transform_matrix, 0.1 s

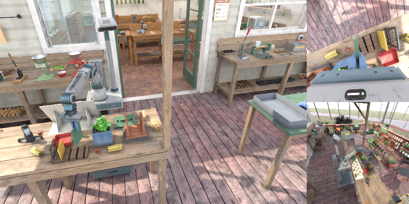R 713 -106 253, 8 -1 -100, -29 -96 -1, 7. Base. Camera 1790 224 1034, -85 16 -51, 20 98 -3
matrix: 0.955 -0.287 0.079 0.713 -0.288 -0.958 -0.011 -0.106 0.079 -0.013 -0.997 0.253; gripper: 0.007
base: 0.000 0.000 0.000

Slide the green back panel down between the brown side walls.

matrix: 0.893 -0.439 0.097 0.719 -0.440 -0.898 -0.008 -0.051 0.090 -0.035 -0.995 0.279; gripper: 0.000
